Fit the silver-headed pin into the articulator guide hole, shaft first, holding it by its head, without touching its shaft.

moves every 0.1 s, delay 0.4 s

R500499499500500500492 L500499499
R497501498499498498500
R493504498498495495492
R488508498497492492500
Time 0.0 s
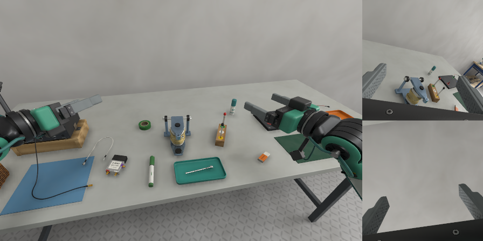C536 R559562362450507586414497450110e638620268 L438558351554507584579461453110e371625260

R484512498496490489493
R482515497495488487500
R481516496495487487492
R483518496495487487500 L499499498
R483519496495487486492
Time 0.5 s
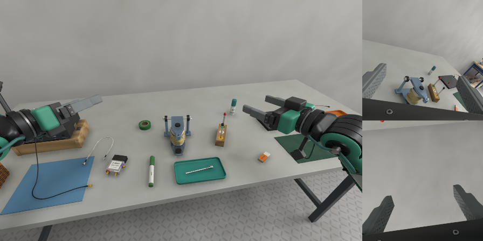C536 R554566362442516580419504441087e642613270 L438557351554507584579461453110e371625260

R484519496495487486500
R484520496494487487492
R485521496494487487500
R486521495495487487492
R487522495495488486500
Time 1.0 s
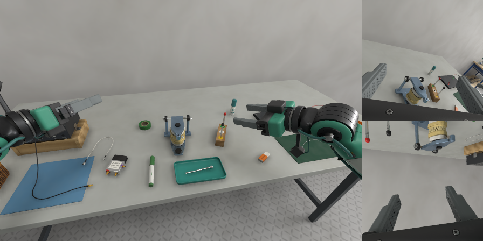C536 R545576360433539563438516424071e646601277 L438557351554507584579461453110e371625260

R488523496495488486492
R488523496495487487500
R489523496494487487492
R489523496494488486500
R490523496495488486494
